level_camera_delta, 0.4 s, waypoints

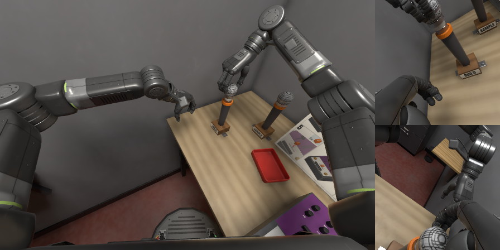R 171 311 450, 0 100 0, -91 0 -41, 43, tips 15 18 124, 23 75 126, 6 75 125, -10 43 56, -22 42 51. L -12 411 406, 0 100 0, -69 0 -72, 57, tips 15 -11 125, 24 -82 126, 6 -83 126, -10 -40 66, -22 -39 59. Base. Head -2 49. Camera 565, 0 76 64, 100 0 0

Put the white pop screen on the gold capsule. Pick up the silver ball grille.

R500511500500500500485t501517497i499492499m500491497r500500500l500500500 L500500500500500500501t500500500i500500500m500500500r500500500l500500500 E499500
